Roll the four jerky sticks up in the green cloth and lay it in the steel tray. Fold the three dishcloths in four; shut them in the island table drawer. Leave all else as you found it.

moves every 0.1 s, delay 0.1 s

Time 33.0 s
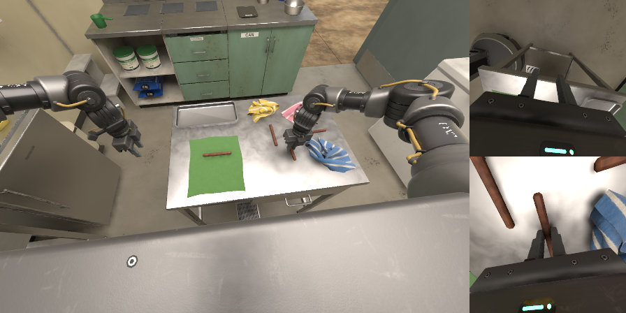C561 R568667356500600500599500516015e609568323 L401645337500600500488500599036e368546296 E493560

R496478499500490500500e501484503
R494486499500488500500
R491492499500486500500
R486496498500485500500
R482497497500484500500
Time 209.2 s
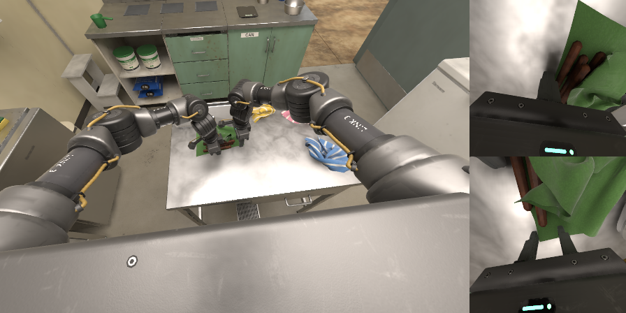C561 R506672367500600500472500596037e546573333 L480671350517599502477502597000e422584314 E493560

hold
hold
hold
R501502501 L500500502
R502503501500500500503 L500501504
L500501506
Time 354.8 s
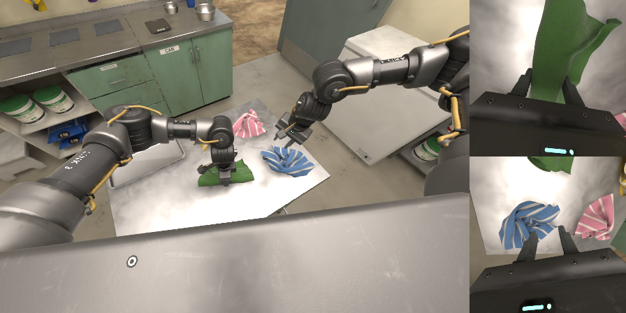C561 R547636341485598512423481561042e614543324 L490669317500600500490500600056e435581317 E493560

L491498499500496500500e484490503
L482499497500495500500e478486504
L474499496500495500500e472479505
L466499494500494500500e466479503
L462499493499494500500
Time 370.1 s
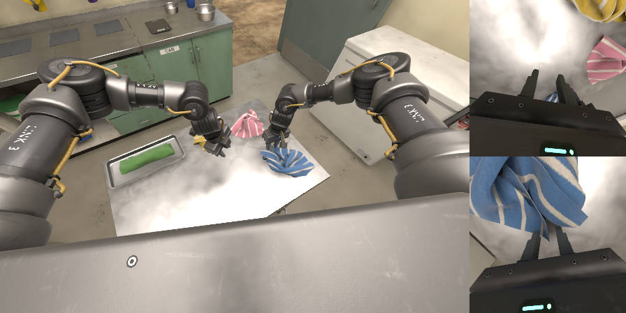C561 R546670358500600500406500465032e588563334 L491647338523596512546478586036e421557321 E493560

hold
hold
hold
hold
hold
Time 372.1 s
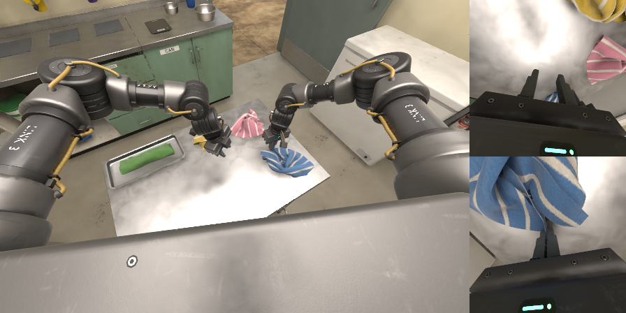C561 R548669359499600499405498469002e593561333 L493647339523596512546478586036e425557322 E493560

R522488504496514506500 L523505507
R520490502496514505500 L522506506500500499500
R518491501496514505500 L522506506500500499500
R517494501496513504500 L521505507500500499500
R517496500496513502500 L522506508500500499500e515503500
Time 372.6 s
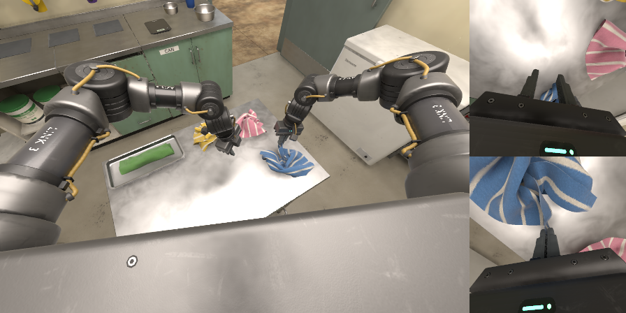C561 R557663360488599494401488494002e604559329 L503649342524596512545478587036e433560322 E493560

R518498498496513501500 L525507507499500499500e518502500
R519498497496513501500 L527508507499500499500
R519498497496513502500 L527508508499500499500
R518498496496513502500 L527508507499501499500
R517500496496514501500 L526509507
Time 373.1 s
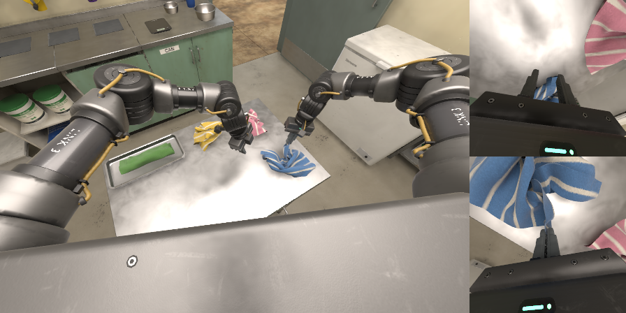C561 R566660359484598490403485517002e613559325 L516652346526596511545478587036e447562321 E493560

R514500496496513501500 L525509507500500499500
R509500498497513502500 L522509506499500498500
R506501498497512502500 L519510504
R503501499498508501500 L516510504
L515510504
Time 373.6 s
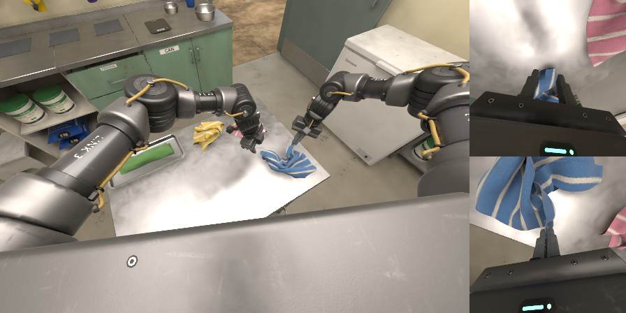C561 R571660357479597489409485539002e617560322 L526656348528596509545479587036e458566318 E493560

L511511504
L509510503
L505507503
L502504502
hold
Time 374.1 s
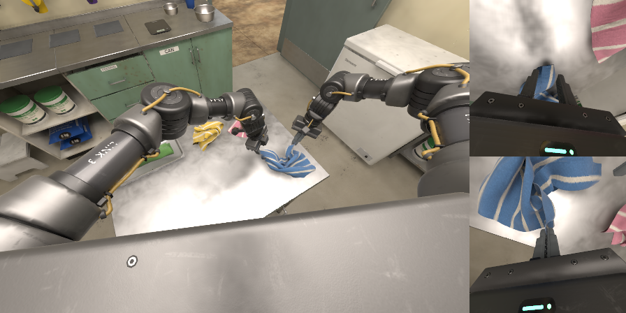C561 R569660358479597489410485540002e614560323 L529660350528596509545479587036e460569318 E493560

hold
hold
hold
R501502501
R502502502 L502502501
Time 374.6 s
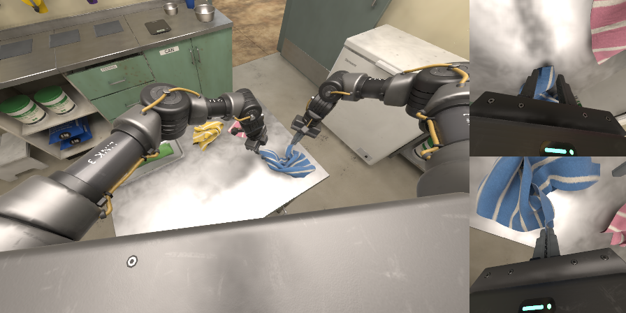C561 R569660358479597489410485540002e614560323 L529660350528596509545478587036e461569317 E493560

hold
hold
hold
L503508502
L504514503
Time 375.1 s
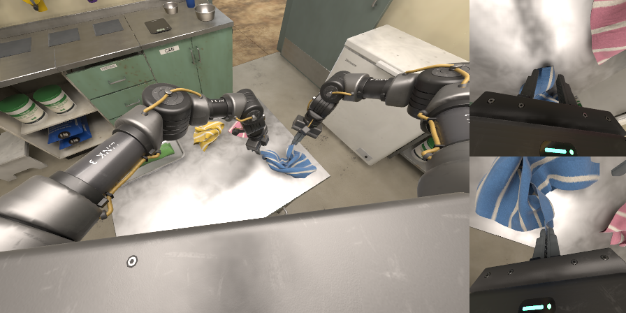C561 R571660357479597489410485540002e617560322 L531660349528596509545478587036e464569316 E493560

L504517503
L504515503
L504515502
L504515502
L504514502500501500500
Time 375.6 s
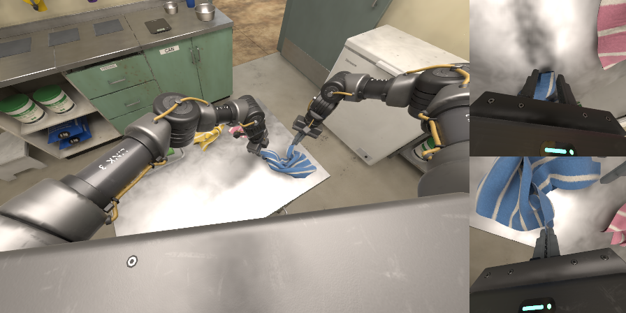C561 R571660357479597489410485540002e617560322 L532667350528596509545479587036e468574313 E493560

L503511502
hold
R499502502 L500504502
hold
L498502503500500500464
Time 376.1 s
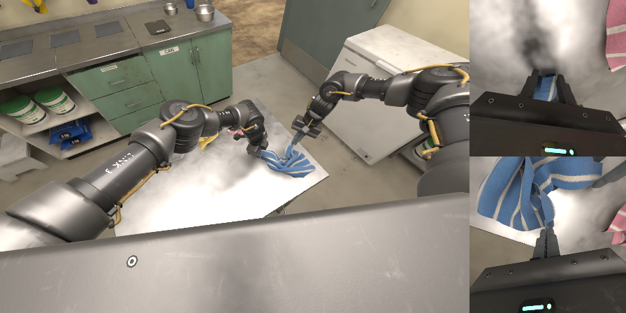C561 R569660358478597489410485540002e613560324 L530670351528596509546478586036e466576314 E493560

hold
L500502502
hold
hold
hold
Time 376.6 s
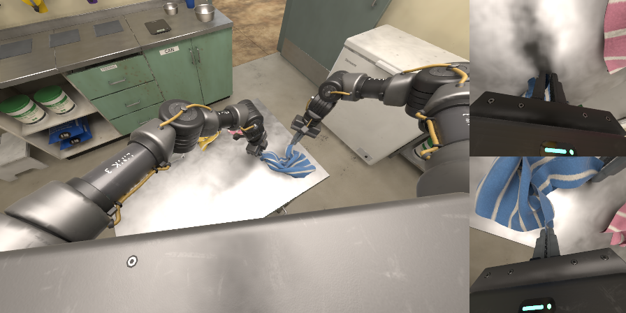C561 R569660358479597489410485540002e615560323 L531670351528596509546478586002e468576313 E493560

hold
hold
hold
hold
hold
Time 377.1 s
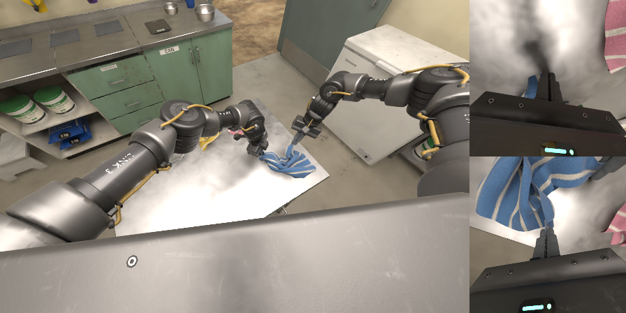C561 R570660358479597489410485540002e615560323 L531670351528596509546478586002e468576313 E493560

hold
hold
hold
hold
hold
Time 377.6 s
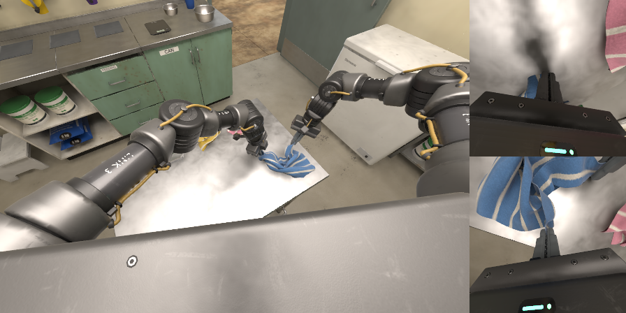C561 R569660358479597489410485540002e613560324 L530670351528596509546478586002e466576313 E493560

L500502502
hold
hold
hold
R501495500500506500500 L494492499498497501500
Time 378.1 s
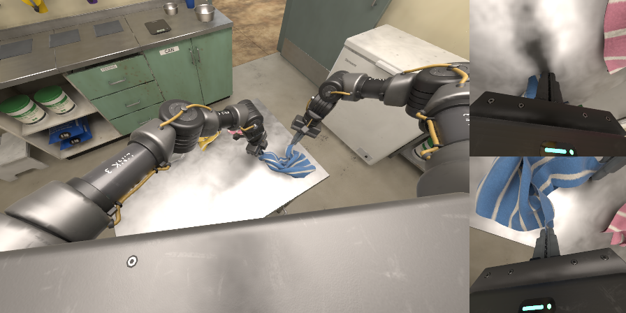C561 R569660358479597489410485540002e614560323 L531670351528596509546478586002e467576313 E493560

R500488498500511499500 L486482496497495501500
R498484497500514499500 L481476496496494501500
R496484497499514499500 L480476495495494501500e472481512
R495484497499513499500 L480476495495494501500e475480511
R494483497500513499500 L481477495495494501500e475481509
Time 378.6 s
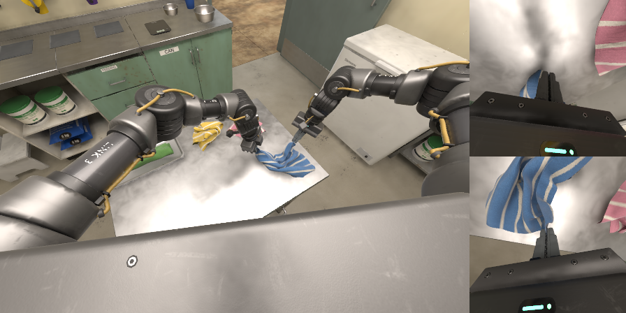C561 R567652356478597494420486559002e618557321 L521659349526597506537484591002e454569320 E493560

R494483496500514499500 L482476494495494501500
R494482496500514499500 L482476494496493501500
R494481495500513499500 L482476493498492502500
R492480495501513499500 L481475494500492502500
R490480494501513500500e502488500 L481475494501492503500
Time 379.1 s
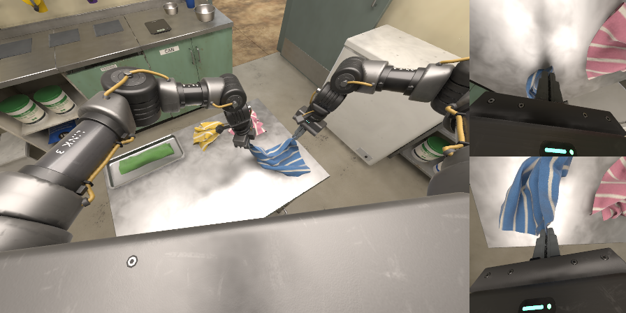C561 R565642353480598500436487576002e624553317 L513646344523597505525489596002e443561322 E493560

R488480493501513500500e498487503 L481475494501491503500
R485478493501513500500 L481475493501491503500
R483478493501513499500 L481474493501491503500
R482478492501514499500 L480474493501491502500e476478502
R480477492501514500500 L479474494501491502500
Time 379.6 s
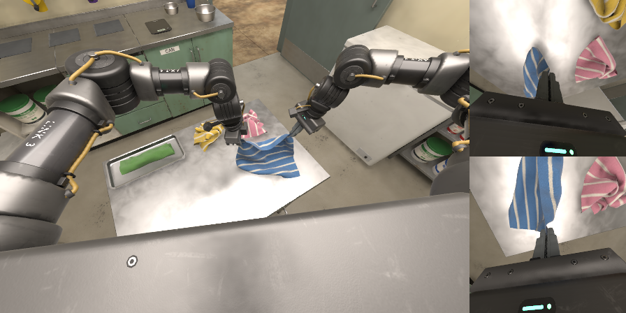C561 R557630349482598507455486588002e623548318 L502633340518598511511487599002e435551323 E493560

R478476492501514500500 L478475493501491502500
R476476493501513499500e476476516 L478475493501491503500e480458497
R476476493501513499500e471469517 L478475493501491503500e482455495
R478477492501513499500e470464515 L478474493501491503500e482458493
R480478492501514499500e469465513 L480476493501491502500e481465492
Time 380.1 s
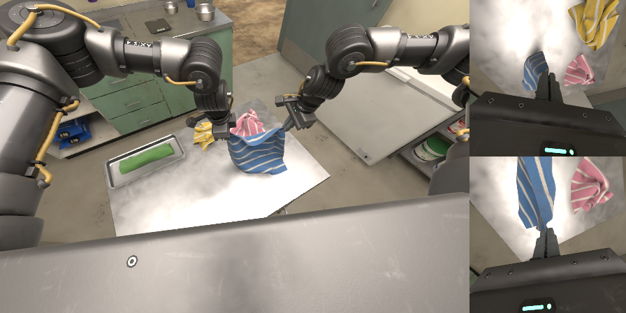C561 R545617345485598513477484596002e615535323 L491619337512598516496484599002e428533321 E493560

R482478493501513499500e470468511 L480476494502492502500
R483479493502508500500e470469508 L481477494503495502500e480473491
R483479494503503500500e471467505 L482477495503498502500e481468488
R484479493504501500500e471470504 L483477495503499502500e480469487
R484479493504501500500e472475504 L483477494504500502500e478475487
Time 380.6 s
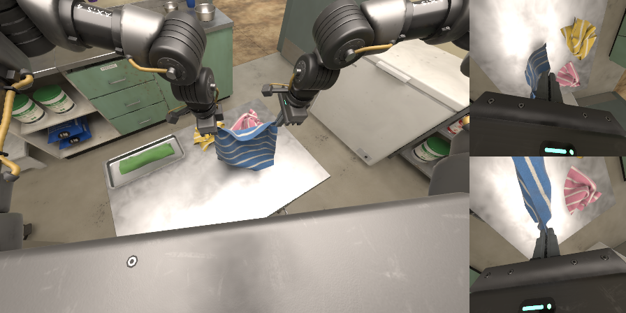C561 R535606341488597519489479597002e604520326 L481607334507597522488479597002e422517316 E493560

R484479494504501500500e472477504 L483477494504500502500e476480488
R483480495504500500500e471476502 L482478495504500502500e476481487
R482480495504500500500e469471499 L482479496503499501500e476481485
R483480494504500500500e468467496 L483479496504499501500e478476482
R484479494504500500500e469469495 L483479495504500501500e480473479
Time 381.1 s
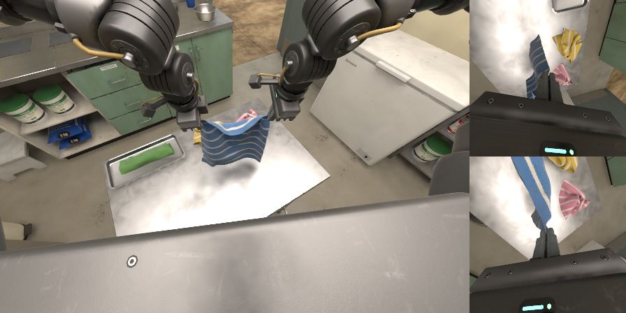C561 R526595338489596526489472595002e593508324 L471595331505596529488472595002e414505310 E493560

R485480494504500500500e471474495 L484479495504500502500e480475480
R485480495504500500500 L484479495504500502500e479481481
R487482496504500500500 L486481496503499502500e478484482
R492489498 L492489498502500501500e482492488
L498496500
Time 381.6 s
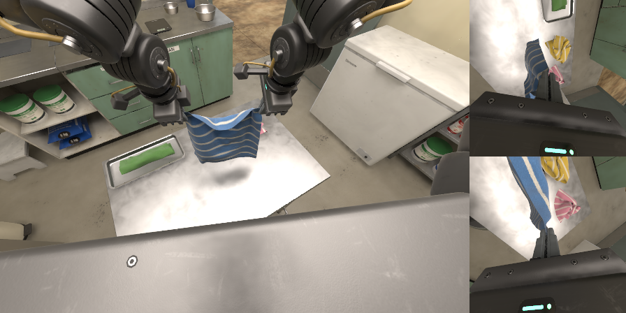C561 R519585335489594533489466594002e585498322 L463585329503594534489466593002e409495303 E493560

hold
hold
hold
hold
R500500499
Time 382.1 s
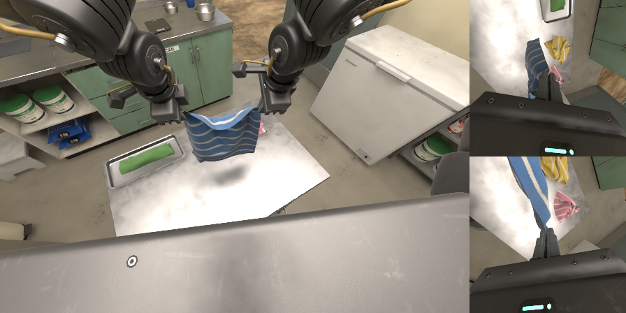C561 R519585335489594532489466594002e584498322 L463585328503594534489466593002e408495302 E493560

R500500499 L501500499
L501499499
R501500500
L502500500500499500500
hold
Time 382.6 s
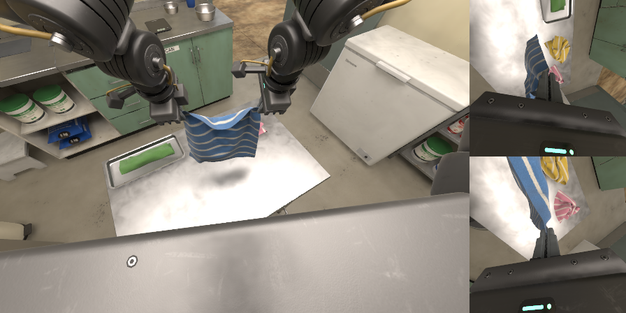C561 R518585335489594532489466594002e584497321 L463585328503594534489466593002e409495302 E493560

hold
R503501501
hold
hold
hold
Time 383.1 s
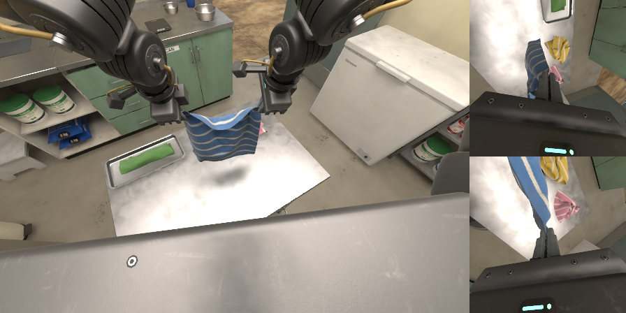C561 R519585335489594532489466594002e584497321 L463585328503594534489466593002e409495302 E493560

R500501500
hold
hold
hold
hold
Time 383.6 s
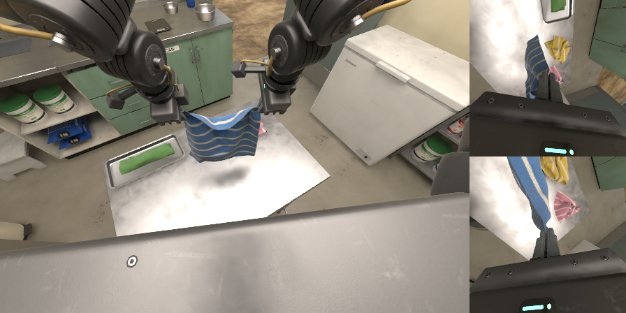C561 R518585335489594532489466594002e584497322 L463585328503594534489466593002e409495302 E493560

hold
hold
hold
hold
hold
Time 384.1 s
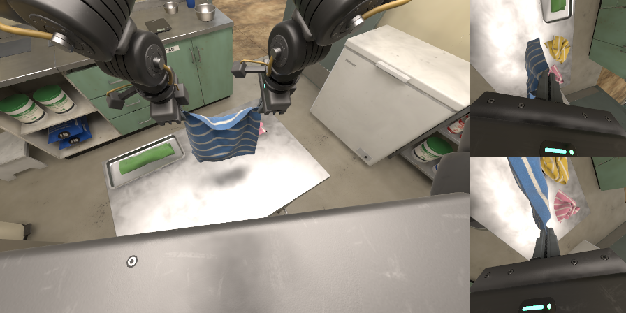C561 R518585335489594532489466594002e584497322 L463585328503594534489466593002e409495302 E493560

hold
hold
hold
hold
hold
hold
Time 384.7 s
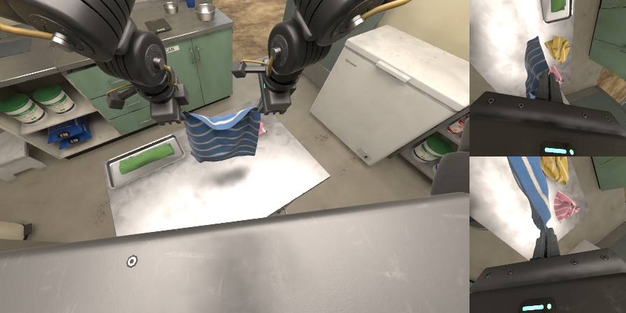C561 R518585335489594532489466594002e584497322 L463585328503594534489466593002e409495302 E493560

hold
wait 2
R503502501 L500502501
R504504501501500500500 L499504501
R505505501 L497505501
R506505500 L497505500
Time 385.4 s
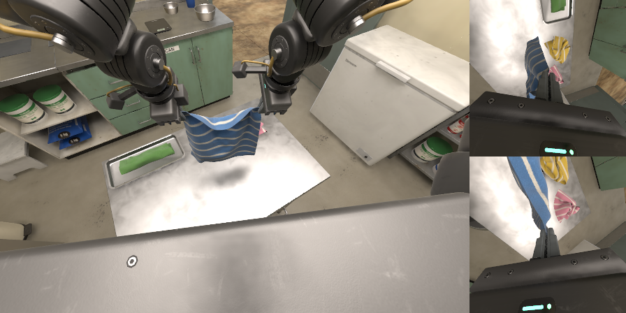C561 R519586335489594533489466593002e585498322 L463586328503594534489466593002e408496302 E493560

R506505500 L497505500501501500500
R506505500 L497505501
R506505501501501500500 L497504501
R506504502 L497503500
R505503501 L498502500
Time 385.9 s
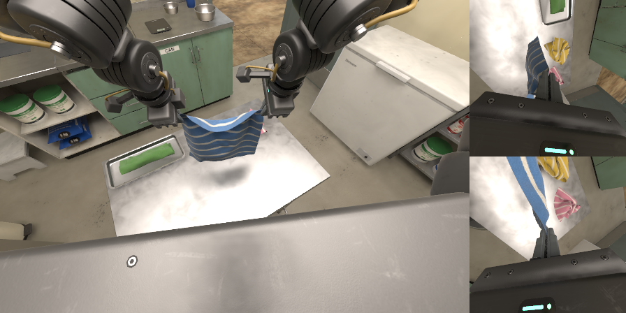C561 R521588335489594534489465593002e586499322 L460588328503594535489466593002e406497303 E493560

R505502501 L498502500
R504502501 L498502500
R504502501 L498502500
R504502500 L498502500
R504502501
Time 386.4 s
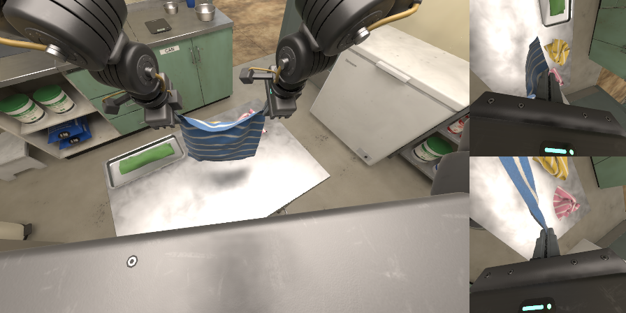C561 R523588336489593534490465593002e588500322 L459588328503594535489465593002e404498302 E493560

R504502501 L499501500
R504502501 L499501500
R504501500 L499501500
R503501500 L499501500
R503501501
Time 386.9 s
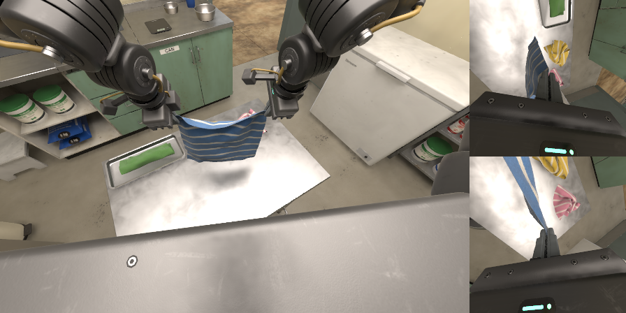C561 R524589336489593534490465593002e589501322 L458589328503594535489465593002e403498302 E493560

L500501500
hold
R502502501 L501501501
L501501501
R502501500
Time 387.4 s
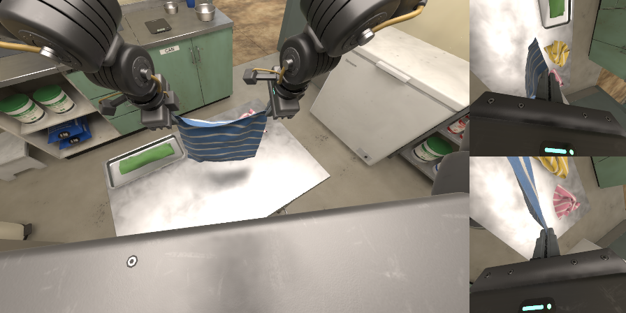C561 R525589336490593534490465593002e589501322 L457589328503594535489465593002e403499302 E493560

hold
hold
hold
hold
hold
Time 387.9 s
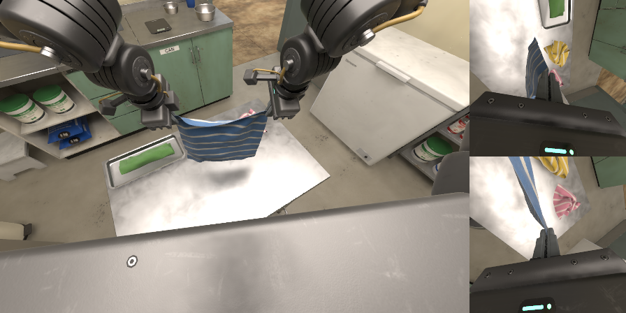C561 R525589336489593534490465593002e589501322 L457589328503594535489466593002e402499302 E493560

R502501501
R502501502 L502501501
hold
hold
hold
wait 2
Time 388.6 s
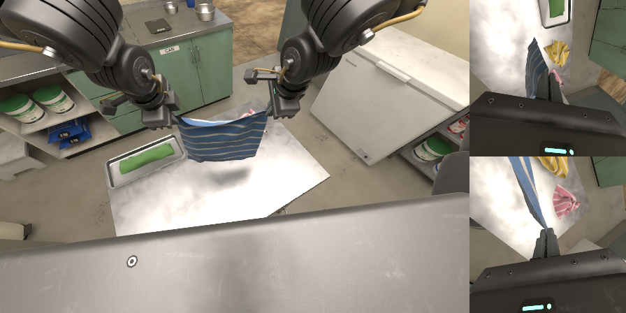C561 R525589336489593534490465593002e590501322 L457589328503594535489465593002e403499302 E493560

hold
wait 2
R503507486495500500500 L502506486495500500500
R505513472490500499500 L504513473491500499500
R506516468488500499500 L504516468488500499500
R506516471488500498500 L504516470488499499500
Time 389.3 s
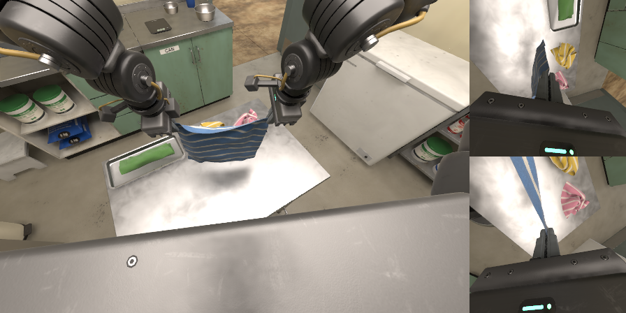C561 R526593327490597524489475596002e590503323 L458593320504597525489475596002e402500303 E493560

R505516476488499499500 L503515475488499498500e488510500
R504517479487499499500 L503516479488500498500
R503516483487500499500 L503516484487500498500
R503516487488500498500 L502516486487500499500
R503515491488500499500e494510506 L502515490488500499500
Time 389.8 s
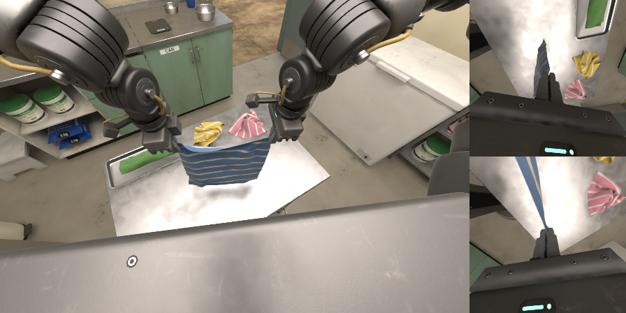C561 R527600317493600503488496599002e591509326 L459600309506600504488496599002e400507306 E493560

R502515494488500499500 L502514493489500499500
R502515498491500499500 L501514499492500499500
R501515503495500499500 L500514504495500499500
R501515509497500500500 L500515509497500500500
R500516512498500500500 L500516512498499500500
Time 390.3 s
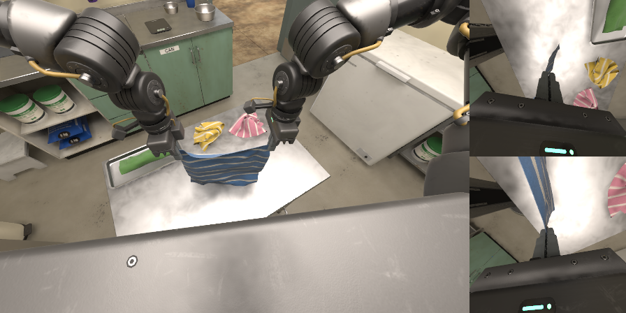C561 R527608317494599489488510599002e591516329 L459607309508599492488509599002e399514309 E493560

R500518515 L500517515
R499520518501500500500 L499520518500500500500
R498522523 L498523522501500500500
R498525526502500500500 L497525526502500500500
R497527529 L497526529e499518504
